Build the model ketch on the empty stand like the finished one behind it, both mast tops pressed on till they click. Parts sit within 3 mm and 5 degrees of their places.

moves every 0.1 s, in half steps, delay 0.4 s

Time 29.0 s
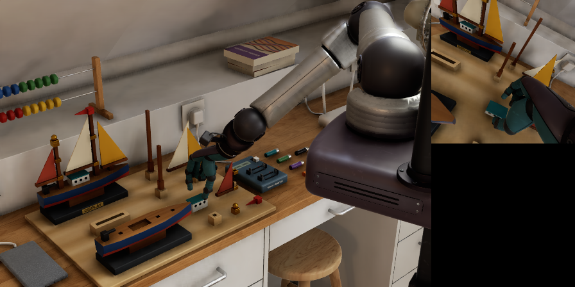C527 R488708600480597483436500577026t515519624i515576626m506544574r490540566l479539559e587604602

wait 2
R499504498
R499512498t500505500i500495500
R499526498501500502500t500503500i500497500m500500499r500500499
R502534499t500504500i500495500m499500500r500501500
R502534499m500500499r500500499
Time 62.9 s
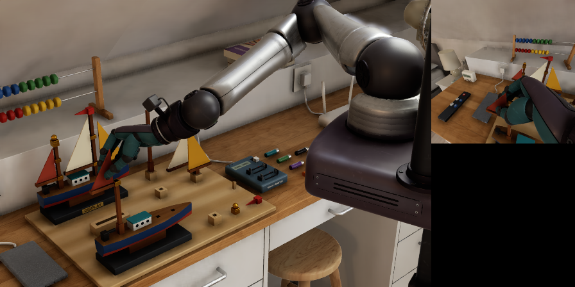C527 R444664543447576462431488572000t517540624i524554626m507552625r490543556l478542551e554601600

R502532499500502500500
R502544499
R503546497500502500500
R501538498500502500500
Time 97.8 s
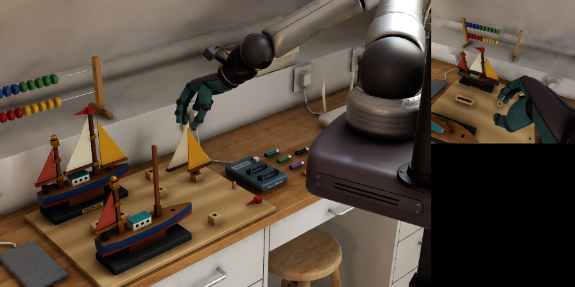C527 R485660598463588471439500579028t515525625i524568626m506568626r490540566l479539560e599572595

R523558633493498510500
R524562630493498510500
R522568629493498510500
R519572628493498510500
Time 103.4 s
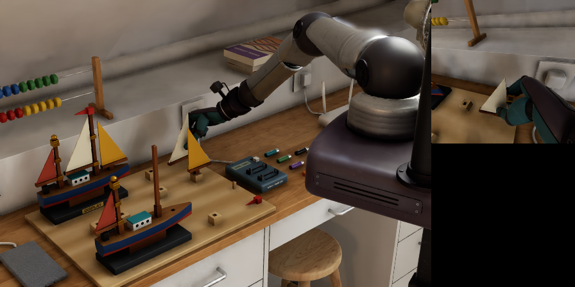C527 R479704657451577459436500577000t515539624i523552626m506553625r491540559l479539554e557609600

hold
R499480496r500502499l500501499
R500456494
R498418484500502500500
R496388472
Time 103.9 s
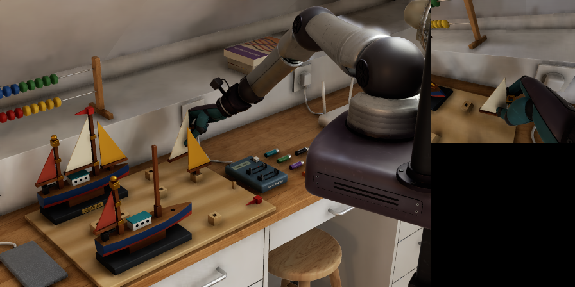C527 R479702657451577458436500577000t515539624i523552626m506553625r490542556l479540552e556607601

R492372450
R491372432502502501500
R488380414
R486388400501502502500
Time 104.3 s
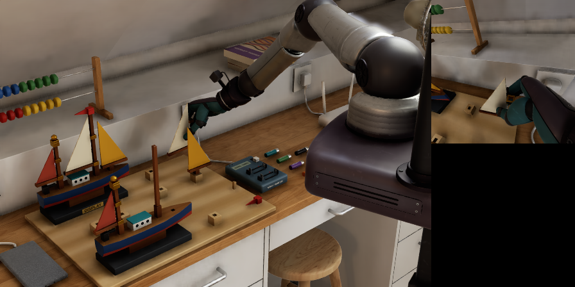C527 R479695656450576459436500577000t515539624i523552626m506553625r490543556l478541551e557601601

R483400388
R482410378e540402464
R481420372500502500500
R480428369
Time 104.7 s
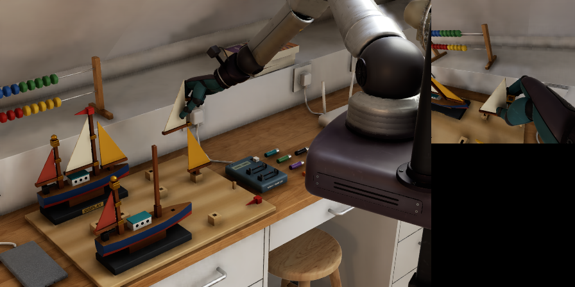C527 R477675646449577460438499578000t515539624i523552626m506553625r490543556l478541551e563578599

R481440364
R480448362498500501500e617552517
R481454360e625604531
R480452360498502501500
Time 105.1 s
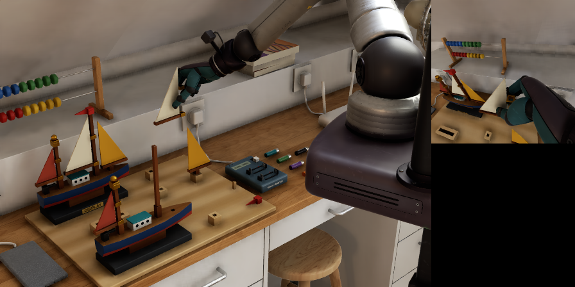C527 R474660627449576461439499579000t515539624i523552626m506553625r490543556l478541551e571562594

R478452361501502502500
R477456359e522590521
R477466357502502501500e489576520
R478474355501502502500
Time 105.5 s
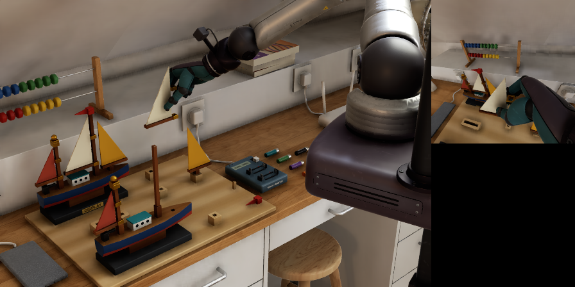C527 R470652604449576461439500579000t515539624i523552626m506553625r490543556l478541551e588566595

R480484362
R481492374e440544517
R487502402
R491508430
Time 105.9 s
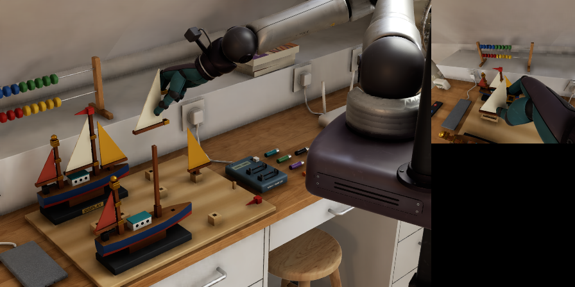C527 R467646582448576462440499580000t515539624i523552626m506553625r490543556l478541551e595582599

R495508460
hold
hold
hold
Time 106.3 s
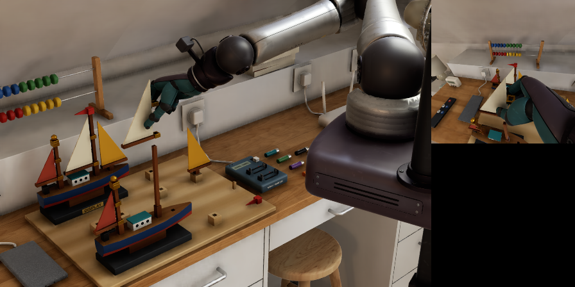C527 R463645563447576462440499580000t515539624i523552626m506553625r490543556l478541551e586590602

hold
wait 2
R502500499
hold
hold
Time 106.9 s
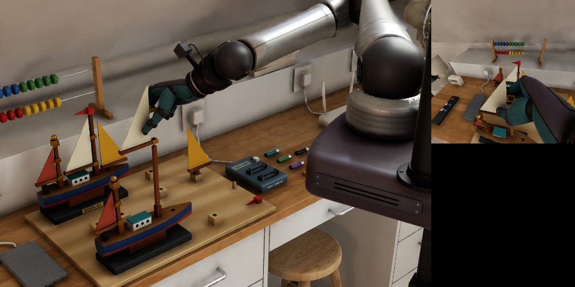C527 R463646559447576462440499580000t515539624i523552626m506553625r490543556l478541551e583592603

R503504497
R503508497
R503510497
R501510498
R502510499
R502508499
hold
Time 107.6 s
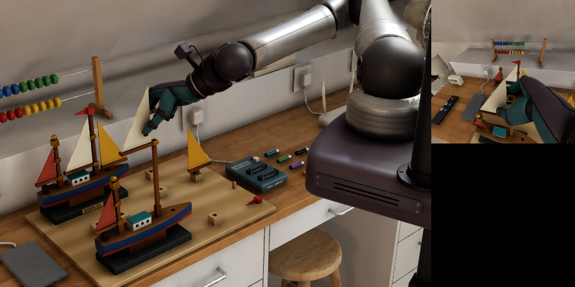C527 R463647559447576462440499580000t515539624i523552626m506553625r490543556l478541551e583593603

hold
R501500498
hold
hold
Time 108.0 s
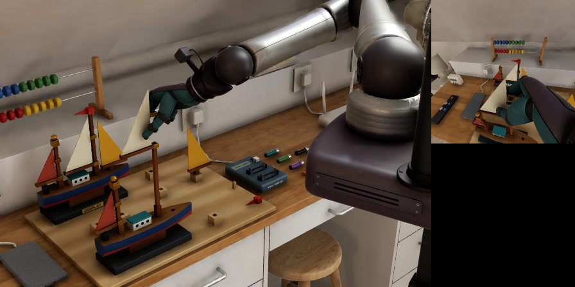C527 R463649559447576462440499580000t515539624i523552626m506553625r490543556l478541551e583594603

hold
R501508498
R501520498
R501540498502502499500e495542504
R502554499e496558499
R502564499
R502564499500502500500
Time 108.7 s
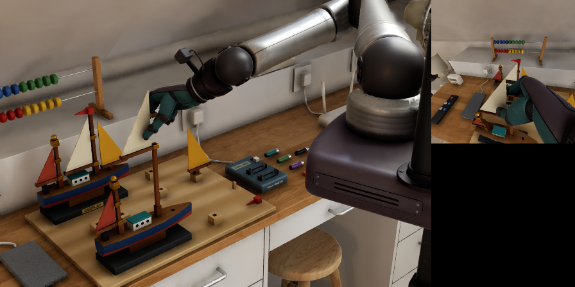C527 R463649559447576462440499580000t515539624i523552626m506553625r490543556l478541551e583595603

R501554498500502500500
R501542498
R502528499
R502522499
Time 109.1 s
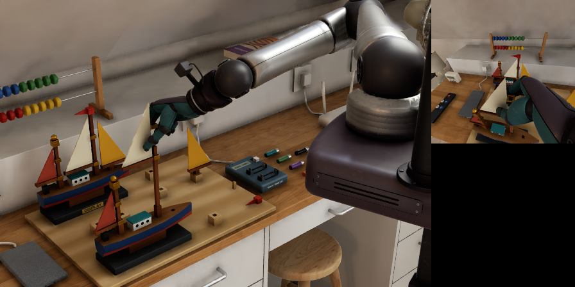C527 R463657559447576463441499581000t515539624i523552626m506553625r490543556l478541551e582602603

R502516499
R501512498
hold
hold
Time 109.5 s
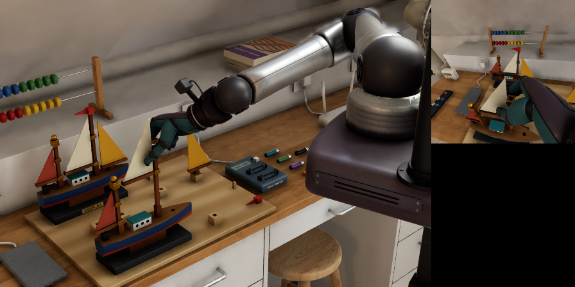C527 R463665559447576463442499581000t515539624i523552626m506553625r490543556l478541551e582609602

R502500499
hold
hold
R502506499
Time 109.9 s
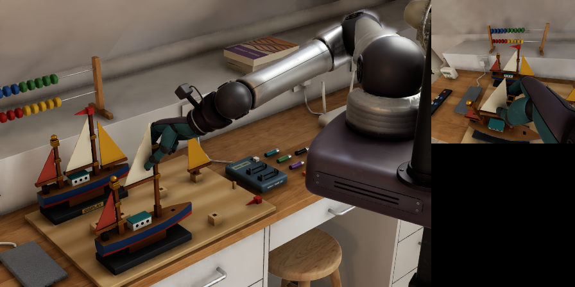C527 R463667559447576463442499581000t515539624i523552626m506553625r490543556l478541551e581611602

R501514498
R501530498e500536494
R501542498e504546493
R502554499e504550491
R502558499
R502560499
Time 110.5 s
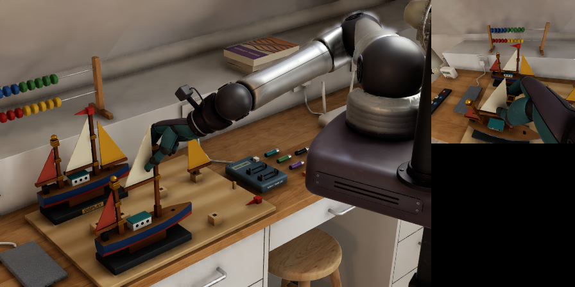C527 R463668559447576463442499581000t515539624i523552626m506553625r490543556l478541551e582612602

R501558498
R501546498
R501534498t502511496i499495498m500496498
R501518498t501504499i500498499m500499499
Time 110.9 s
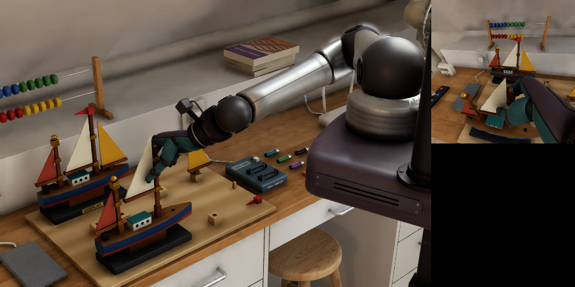C527 R463676559447576463442499581000t515539624i523552626m506553625r490543556l478541551e582619601

R502508499t500499500i500501500m500501500
Rt500497500i500503500m500503500
Rt499495500i500505500m500505500
Rt500486500i499516499m500514500r500498504l500500503
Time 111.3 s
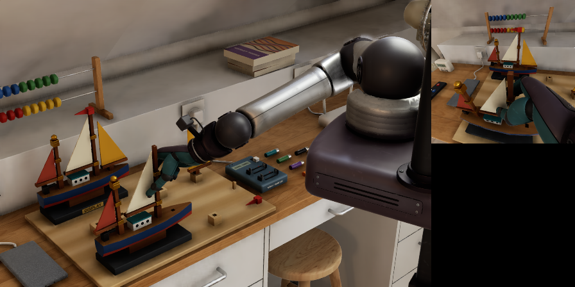C527 R463684559447576463442499581000t515539624i524552626m506553625r490543556l478541551e582625599

Rt500489500i500513500m500512500r500499503l500499503
Rt500493500m500508500r500498507l501498506
Rt500499500r500499504l500499504
Rr500500504l500500503
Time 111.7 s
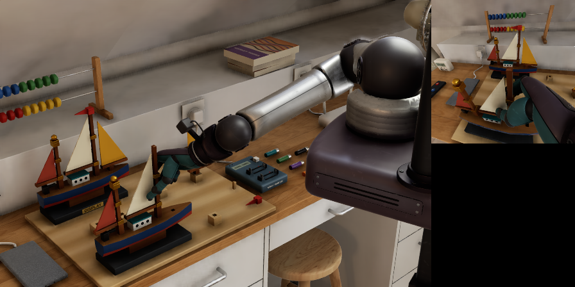C527 R463686559447576463442499581004t515536624i524555626m506556625r490543556l478541551e582625599

R502498501r500500502l500500502
R513490509r500500502
R527482522t500501500i500499500r500499503l501499502e536480502
R550466546t500506499i500497499m500498499r500499501e568454504
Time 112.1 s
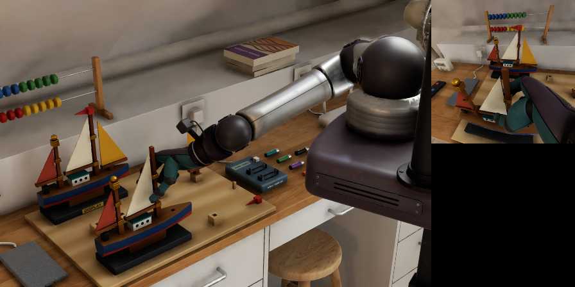C527 R463686559447576463442499581026t515526624i524567626m506567625r490541562l478539556e582625599

R568454570502500499500t500501500i500499500m500501500r500499502
R576448593503500497500t500505499i500497499m500498499r499500500
R574448608506498492500t500499500i500501500m500501500r500500501
R566452617507498490500t500504499i500498500m500498500r500500499e553348496
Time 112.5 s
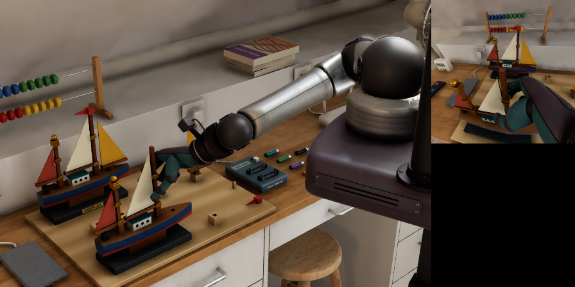C527 R464685560447576463442499581026t515526624i524567626m506567625r490541565l478539558e584624599

R559456623509496487500t501508498i499496499m500497499r500500497l500500498e539344489
R555458624509496487500t501512497i499494499m500495499l501500497e522350481
R555460628509496487500t500496501i500502500m500500501r500500501l500500501e497350476
R551464629509496489500l500500502
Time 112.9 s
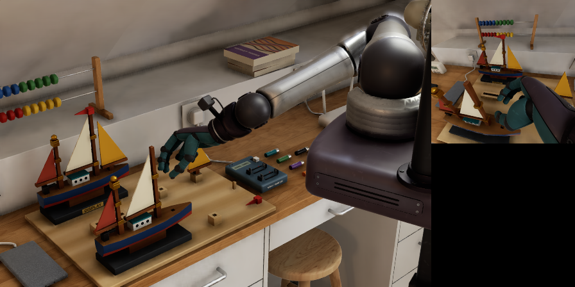C527 R475677574448578464442498581020t515530624i524565625m506566624r490540566l479539559e598609600

R547466632509498489500i501504501l500500502
R545470631509496489500
R544474633509498487500
R544480633509496487500
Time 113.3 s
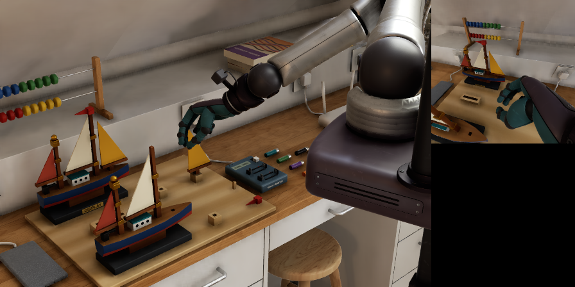C527 R485671594455583467440499580009t516538622i523561624m506563624r490540564l479539557e602584598

R539490632509498487500
R530508620507498490500
R518532601507498490500
R500562566507498490500
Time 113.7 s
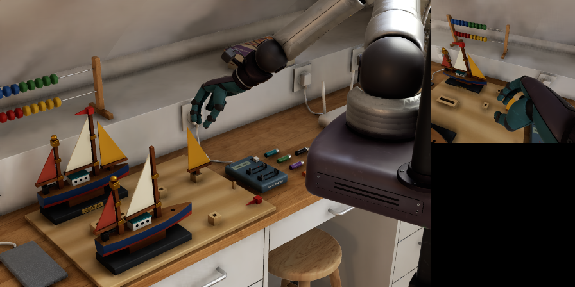C527 R493667616461587470438499579021t515529624i524565625m506565625r490540566l479539559e595564593

R484588533507496490500
R469608502
R462614484
R464600475
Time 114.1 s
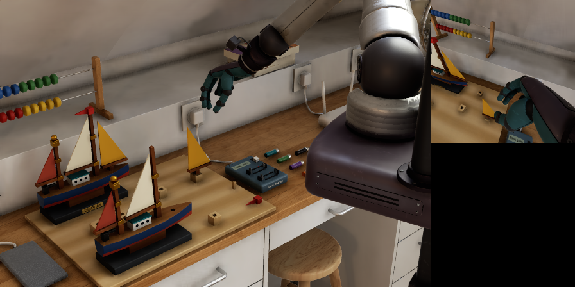C527 R498667637467590473437500578021t515529624i524565625m506565625r490540566l479539559e584559593

R470578475
R480552481
R487536485
hold
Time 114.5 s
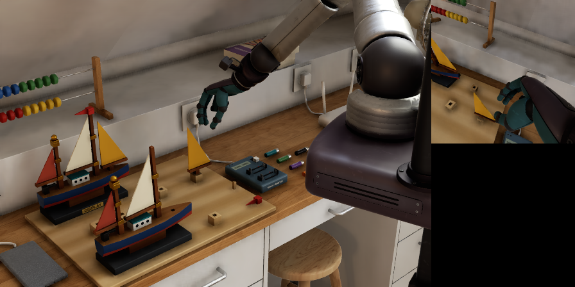C527 R495683640471592475435500576021t515529624i524565625m506565625r490540566l479539559e578572598

R496508495
hold
hold
hold
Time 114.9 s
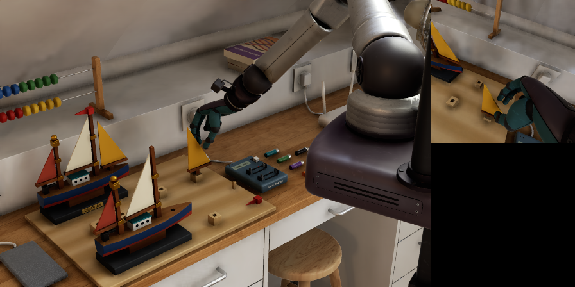C527 R491694637471593476435500576021t515529624i524565625m506565625r490540566l479539559e578582601

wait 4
R498502494
R493510491t500503500i500497500m500497500
R488522487t500504499i499498499m500498499
R486530485t500503500i500497500m500497500
R487530485t500504499m500498499
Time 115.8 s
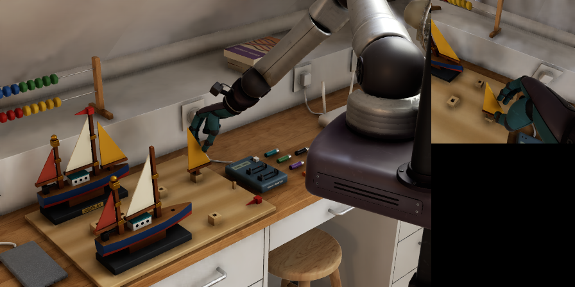C527 R490696637471593476436500577021t515529624i524565625m506565625r490540566l479539559e578584602

R490524488t501508498i500496499m500496499r500500497l500500498
Rt500501500i499500500m500499500r500500501l501500500
Rt500504499i499498499m500498499r500500499l500500499
R499500498t499497501i500501501m500501501r500500501l500500501
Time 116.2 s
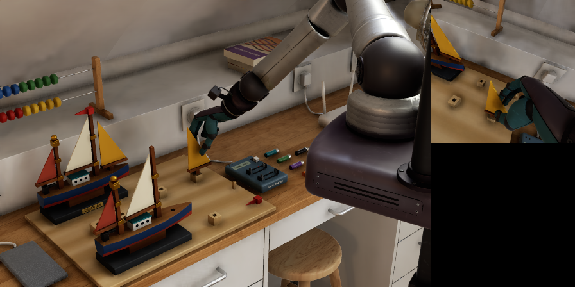C527 R488698636471593476436500577016t515532624i523563625m506563625r490540566l479539559e577587602

Rt500503500i500498500m500498500r500500498l500501499
Rt499500502i501498501m500497501r500500501l500500501
Ri500496500
Rt500502501i500496501m500496501
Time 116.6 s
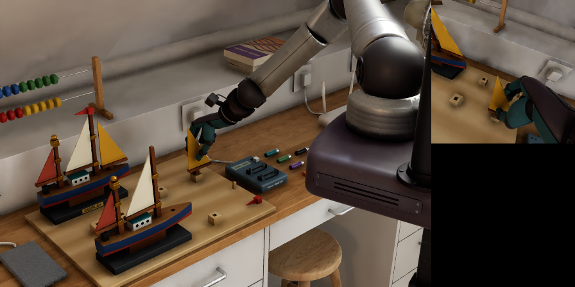C527 R487702634471593476436500576010t516536623i523561625m506560624r490540565l479539559e577590603

Rt500505500i500495500m500496500
Rt500506500i500495500m500495500
R501498498t500504500i500495500m500497500
R501492498t501505498i499497499m500498499r500500499l501500499
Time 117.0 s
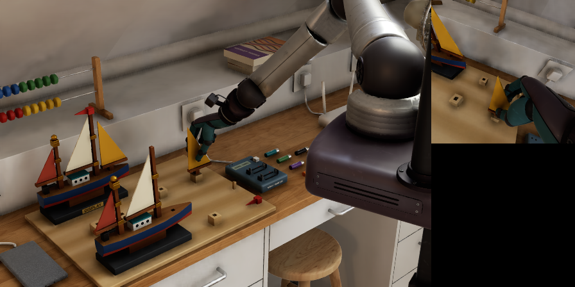C527 R487702634471593476436500577006t515536625i524558625m506557625r490540566l478539559e576590603

R501484498t501511495i499495497m500496497r500500497l501500497
R501472498t502515494i498494497m499494496
R501462498i499494497r500500497
R501460498i498493498m499493497r500500497l501501497
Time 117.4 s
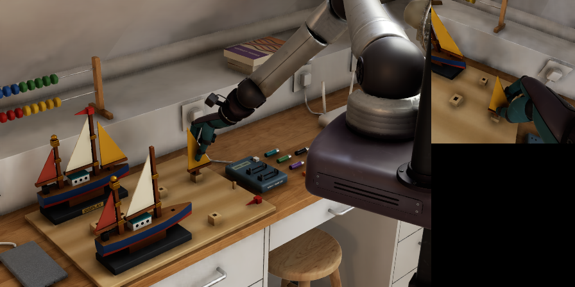C527 R487702634471593476436500577000t515539625i524554627m506554626r490540566l478539560e577590603

R501468498
R499480498r500500497
Ri499492497r500500497l500500498
hold
